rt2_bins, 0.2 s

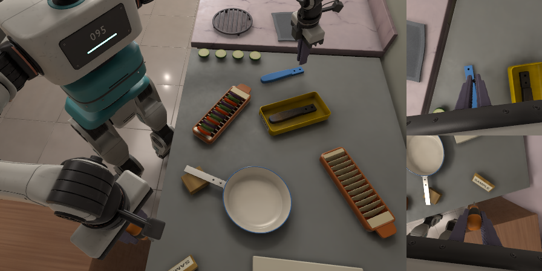R 569 -268 241, -1 0 -100, 16 -99 0, 28. L 527 524 90, 9 15 -98, 85 -53 0, 9. Base. Camera 758 -242 798, -36 35 -86, 75 66 -4

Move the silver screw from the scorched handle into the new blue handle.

0 128 128 128 128 128 128 255 125 131 118 128 128 128 254 128 128 128
